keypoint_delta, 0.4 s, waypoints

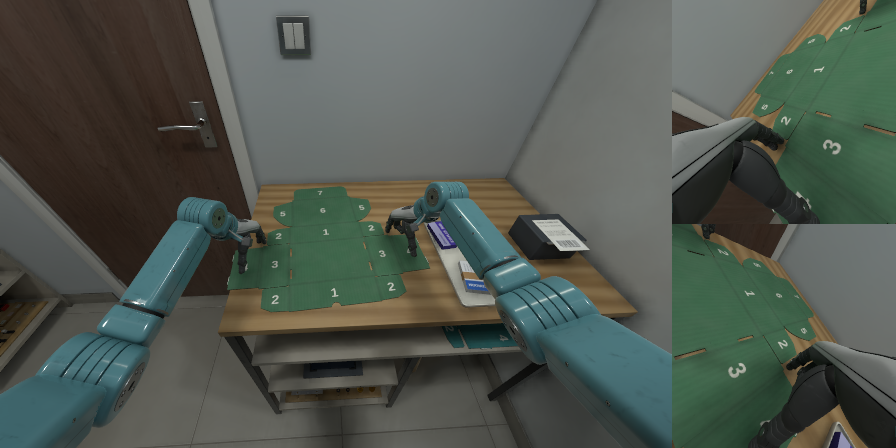R 185 530 513, 5 99 -9, -45 10 88, 72, tips 15 -12 123, 15 105 124, 6 43 75. L -228 529 461, -2 99 -10, -22 -10 -97, 96, tips 15 12 123, 21 -106 124, 4 -106 125. Base. Head -2 42. Camera 549, 0 67 74, 100 0 0

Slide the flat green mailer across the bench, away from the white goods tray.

R496503471502499496499499505t500500500i500500500m500500500 L506504477499499500502499499m500500500 B500500500
